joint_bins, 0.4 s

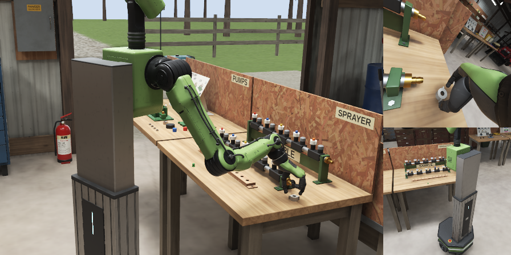R joints 5 32 91 -78 64, 475 -446 38, 1 1 -100, 48 -88 0, 25, tips 15 19 124, 15 75 125, 6 43 74, -10 40 66. Torso joints 810. Base. Camera -1003 -1250 743, 71 65 -27, 68 -73 2

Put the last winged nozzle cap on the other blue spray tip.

120 131 130 140 174 67 128 128 128 128 128 128 128 128 128 128 128 128 128 128 128 128
